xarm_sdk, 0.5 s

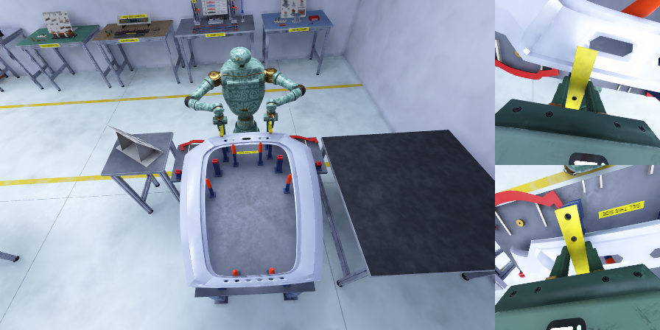R 462 -199 297, 3 -1 -100, 1 100 -1, 29. L 465 202 301, 5 -1 -100, 0 -100 1, 29. Base. Camera 1734 15 1481, -60 -1 -80, 4 100 -4
right.set_servo_cartesian([461.9, -198.6, 297.2, -179.5, 1.5, 179.7])
right.set_gripper_position(228)
left.set_servo_cartesian([465.0, 201.7, 301.5, 179.2, -2.8, -0.2])
left.set_gripper_position(228)
base.move(0.0, 0.0, 0.0)

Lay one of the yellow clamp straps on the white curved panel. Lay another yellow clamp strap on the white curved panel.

right.set_servo_cartesian([461.5, -199.0, 287.0, -179.4, 1.4, 179.8])
right.set_gripper_position(0)
left.set_servo_cartesian([465.5, 201.9, 291.3, 179.2, -2.9, -0.2])
left.set_gripper_position(150)
